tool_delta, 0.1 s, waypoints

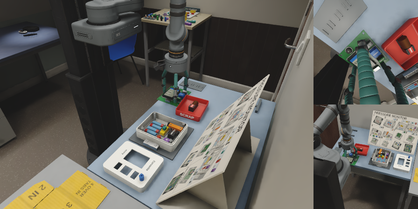R 80 577 859, 1 100 -1, 84 -1 -54, 99. Base. Camera 588, -1 60 80, 100 1 0

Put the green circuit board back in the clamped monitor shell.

R499498461500499500484 B500500500
